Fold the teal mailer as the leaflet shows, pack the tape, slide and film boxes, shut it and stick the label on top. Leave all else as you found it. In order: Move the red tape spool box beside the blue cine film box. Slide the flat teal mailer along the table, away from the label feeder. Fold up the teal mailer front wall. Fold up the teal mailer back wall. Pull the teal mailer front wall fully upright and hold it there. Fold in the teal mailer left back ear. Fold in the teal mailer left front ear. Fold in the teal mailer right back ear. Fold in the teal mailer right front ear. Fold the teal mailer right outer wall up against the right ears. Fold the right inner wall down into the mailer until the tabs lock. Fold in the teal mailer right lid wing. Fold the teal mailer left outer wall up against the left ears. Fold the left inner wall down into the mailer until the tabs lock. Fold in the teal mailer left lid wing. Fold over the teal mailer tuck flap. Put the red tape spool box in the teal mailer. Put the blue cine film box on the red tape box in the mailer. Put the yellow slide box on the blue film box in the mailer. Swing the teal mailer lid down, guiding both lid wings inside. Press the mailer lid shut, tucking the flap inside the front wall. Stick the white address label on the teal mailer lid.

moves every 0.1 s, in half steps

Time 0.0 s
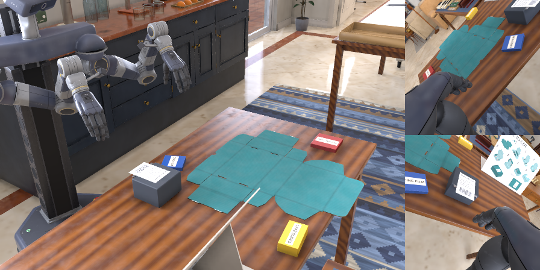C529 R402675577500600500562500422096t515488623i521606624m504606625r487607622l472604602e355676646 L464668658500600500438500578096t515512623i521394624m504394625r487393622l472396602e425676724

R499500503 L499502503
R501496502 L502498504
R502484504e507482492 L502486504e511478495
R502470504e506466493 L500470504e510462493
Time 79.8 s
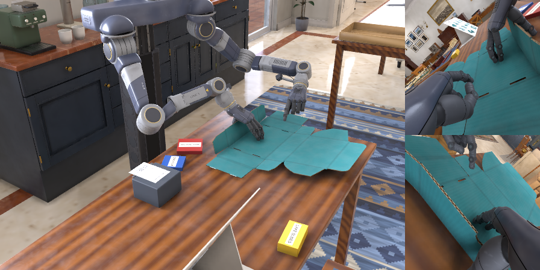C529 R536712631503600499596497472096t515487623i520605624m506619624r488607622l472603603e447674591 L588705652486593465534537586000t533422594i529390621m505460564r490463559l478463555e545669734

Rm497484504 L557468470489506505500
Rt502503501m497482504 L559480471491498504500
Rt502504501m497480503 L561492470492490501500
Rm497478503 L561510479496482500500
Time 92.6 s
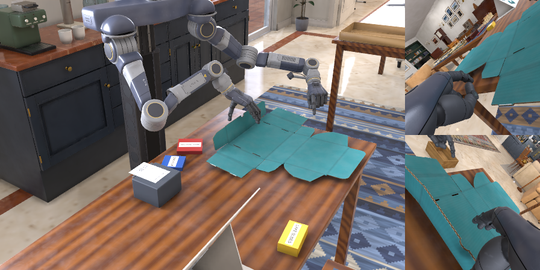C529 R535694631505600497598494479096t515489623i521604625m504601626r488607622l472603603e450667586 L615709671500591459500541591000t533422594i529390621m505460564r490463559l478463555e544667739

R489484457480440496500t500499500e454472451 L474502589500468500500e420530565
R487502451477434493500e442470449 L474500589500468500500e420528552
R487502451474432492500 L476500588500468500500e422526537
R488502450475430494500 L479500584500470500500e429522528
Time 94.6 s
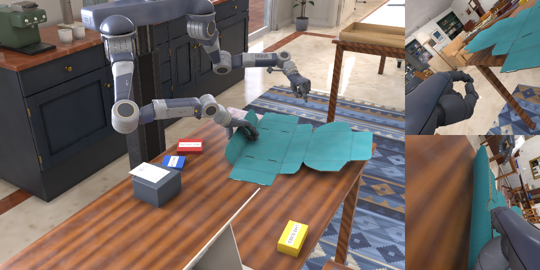C529 R532712610531592478567496574096t512485621i518605624m504606625r488607622l472603603e428663574 L608708703516591462464541584000t533422594i529390621m505460564r490463559l478463555e518677752

Rt505506502
Rt505507502
Rt506508502i506502499 L499500498
Rt506509503
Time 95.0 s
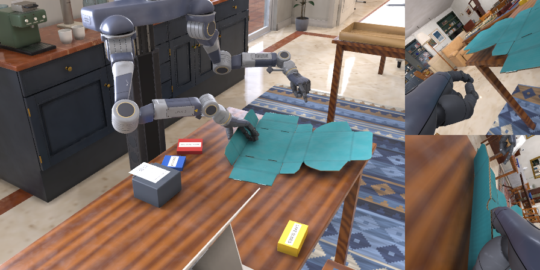C529 R532712609531592477567496574096t513486622i519607624m504606625r488607622l472603603e428662574 L608708703516591462464541584000t533422594i529390621m505460564r490463559l478463555e518677752

Rt506508502i507501500
Rt506507502
Rt506506501i507500500
hold
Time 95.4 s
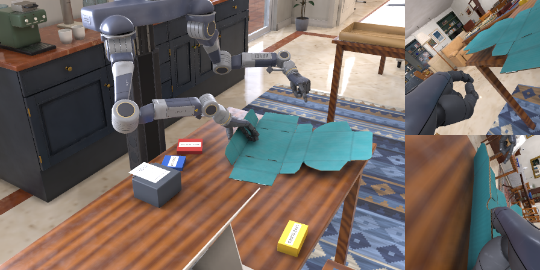C529 R532712609531592476567497574096t514487622i520608623m504606625r488607622l472603603e428662573 L607708703516591462464541584000t533422594i529390621m505460564r490463559l478463555e518677752

R500530500502492504500i506498501
R503530501502486504500i506498501
R508530503501480502500t505506502i506497501e516490497
R511530504501476502500e521490497
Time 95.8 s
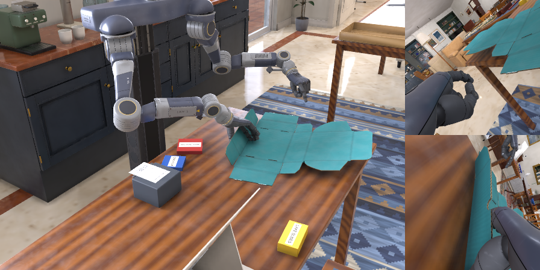C529 R533711609532592479562497579096t521483621i521606624m504606625r488607622l472603603e430660573 L607708702516591462464541584000t533422594i529390621m505460564r490463559l478463555e518677752

R513532505501476502500t499508502e521498502
R515532504501476502500t496510503e522502505
R513532505501474502500t495510502i506497501
R513532505500474500500t494510502
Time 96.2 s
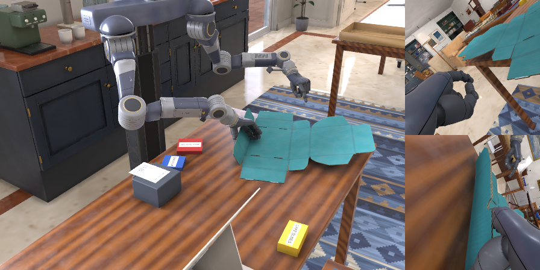C529 R536712610533593483553497585096t520483621i521608623m504606625r488607622l472603603e435658572 L607708702516591462464541584000t533422594i529390621m505460564r490463559l478463555e518677752

R512530508500474500500t494510502i506495502
R513530509501472502500t495509502
R515530509501472502500
R513530509499474503500t498508502i506494502
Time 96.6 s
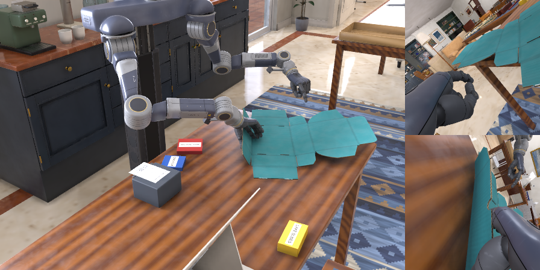C529 R540712611536593489539496592096t514485621i521608623m504606625r488607622l472603603e439659574 L607708702516591462464541584000t533422594i529390621m505460564r490463559l478463555e518677752

R513530509498474501500t498508502
R514530511498474501500i506493503
R509530511499476503500t499507502i506493503
hold
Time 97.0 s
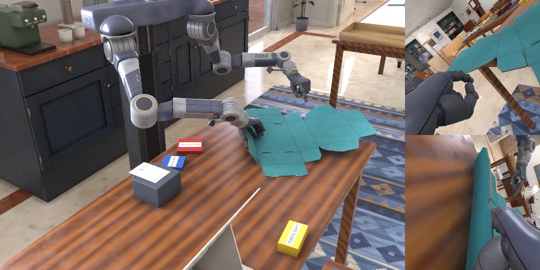C529 R543712612537593494529495596096t513485621i521607624m504606625r488607622l472603603e444659576 L608708702516591462464541584000t533422594i529390621m505460564r490463559l478463555e518677752

R500528504t501507501i507493502
hold
hold
Rt501507502
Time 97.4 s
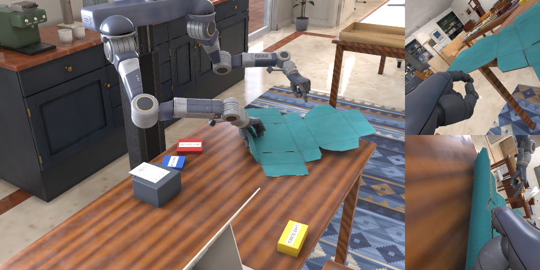C529 R543712613538592494528495596096t512487621i522605624m504606625r488607622l472603603e445659576 L608708702516591462464541584000t533422594i529390621m505460564r490463559l478463555e518677752

Rt503506502i505494502
hold
Rt504507503i505495502
Rt504507502
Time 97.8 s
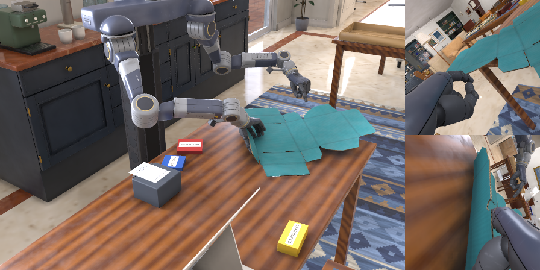C529 R543712613538592494528495596096t513486622i522605624m504606625r488607622l472603603e445659576 L608708703516591462464541584000t533422594i529390621m505460564r490463559l478463555e518677752

R495530502t505506502
Ri504495502
hold
Rt506505501
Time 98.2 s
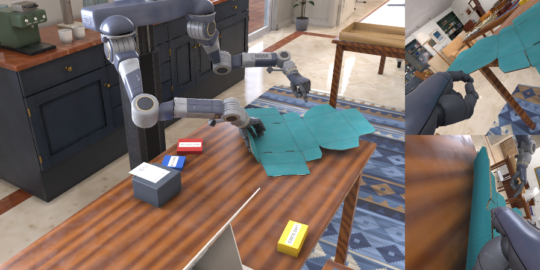C529 R543712613538592494528495596096t513487622i522606624m504606625r488607622l472603603e445659576 L608708702516591462464541584000t533422594i529390621m505460564r490463559l478463555e518677752

Ri504494502
hold
Rt507505501
Ri503493502
Rt508505501
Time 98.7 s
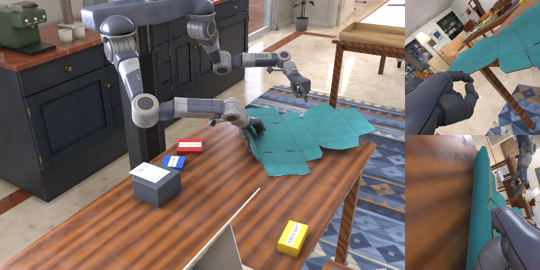C529 R543712613538592494527495596096t513487622i522606624m504606625r488607622l472603603e445659576 L608708702516591462464541584000t533422594i529390621m505460564r490463559l478463555e518677752

Rt508506502
hold
Rt509506502
hold
Rt509506502
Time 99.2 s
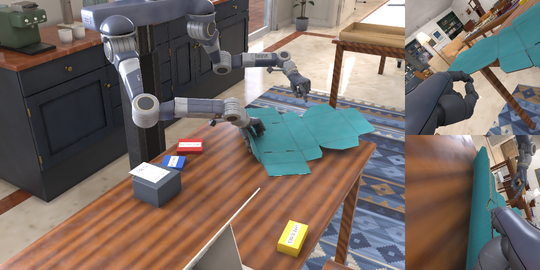C529 R543712613538592494526495596096t513486622i522605624m504606625r488607622l472603603e445659576 L608708702516591462464541584000t533422594i529390621m505460564r490463559l478463555e518677752

Ri503495502
hold
R494524501t510506501e502498499 L501506497500502500500
R491504500498500501500t510505501e497490493 L506518493497506499500
R488476499500504500500i502494502e489484485 L508528490492512497500
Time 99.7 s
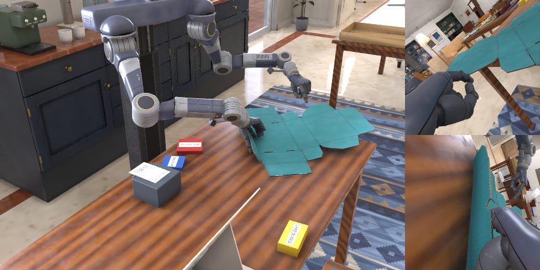C529 R543711613537593494527496596096t516488622i523606624m504606625r488607622l472603603e445657575 L608710702516591461466542584000t533422594i529390621m505460564r490463559l478463555e519677752

R484442498t508503501i501494502e484474479 L509532485492514497500
R479416498t502502501i500498500e484462474 L508528488492514497500
R478406501t494498500i498504498e488454474 L502518495
R480412505501504502500t492497500i498507498e492454477
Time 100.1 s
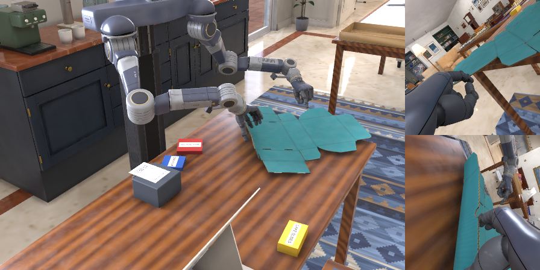C529 R540698612537593494528495596096t524491623i523598627m504606625r488607622l472603603e442651570 L610715699513588455474547585000t533422594i529390621m505460564r490463559l478463555e524676749

R488432517504522505500t493497500e496458482 L497502499
R496458530507540510500
R506482541509554516500
R513496547510562517500
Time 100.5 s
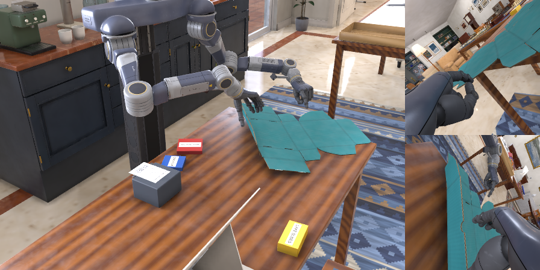C529 R538685617528595488553495585096t515488623i521604625m504606625r488607622l472603603e443642568 L610715699513588455474547585000t533422594i529390621m505460564r490463559l478463555e524676749

R514502551513566518500
R514504551513566518500
R513504549512566517500e563478527
R513504547512564517500e562482531
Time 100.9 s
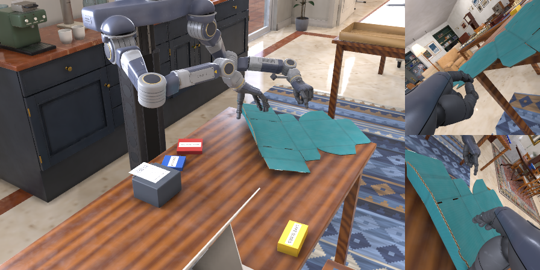C529 R541685628508599487587499550096t515488623i521605625m504606625r488607622l472603603e454637571 L610715699513588455474547585000t533422594i529390621m505460564r490463559l478463555e524676749

R510502542511558515500e560488536
R508502532508548512500e547494531
R503502516503526507500e529494520
R498502505501508502500
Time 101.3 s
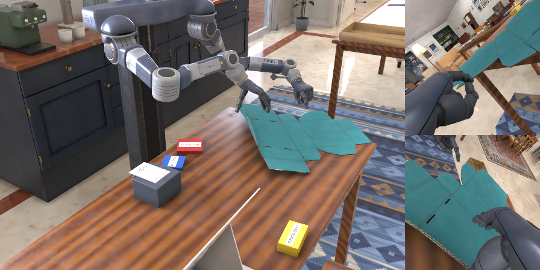C529 R543685635496600492598506519096t515488623i521605625m504606625r488607622l472603603e464635577 L610715699513588455474547585000t533422594i529390621m505460564r490463559l478463555e524676749

hold
hold
hold
hold
hold
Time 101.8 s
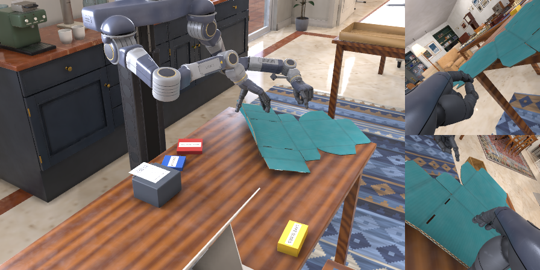C529 R543685635496600492598505518096t515488623i521605625m504606625r488607622l472603603e464635578 L610715699513588455474547585000t533422594i529390621m505460564r490463559l478463555e524676749

R495500502 L496500502
R493500503
hold
hold
R497500499
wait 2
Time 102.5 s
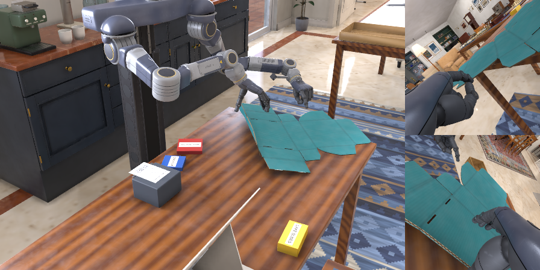C529 R542685636496600492598505518096t515488623i521605625m504606625r488607622l472603603e464635577 L610715699513588455474547585000t533422594i529390621m505460564r490463559l478463555e524676749

hold
hold
hold
hold
hold
hold
hold
hold
hold
hold
hold
hold
hold
hold
hold
hold
hold
hold
hold
hold
hold
hold
hold
hold
L498500501
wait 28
R491530500500496500500 L490532502482504495500
R484560498500492500500 L481562502465508490500
R484570498502492499500e483532497 L480574489470506492500
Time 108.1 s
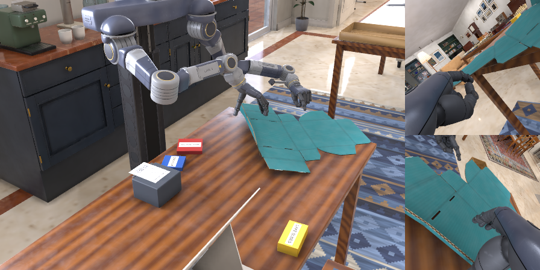C529 R541691636496600492598506521096t515488623i521605625m504606625r488607622l472603603e462639577 L608722699515581444478558579000t533422594i529390621m505460564r490463559l478463555e525678745

R486568498500492500500 L485566481484502494500
R490562498 L491542484
R494556501 L496514495
R496542502 L499500503500500500500
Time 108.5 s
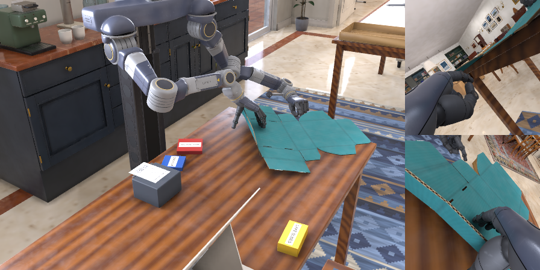C529 R539705635496600492597506525096t515488623i521605625m504606625r488607622l472603603e459645578 L607731696516577438481564574000t533422594i529390621m505460564r490463559l478463555e527680740

R496532502
R498528501e499506503
R498528501e499506503
R497528499e499508503
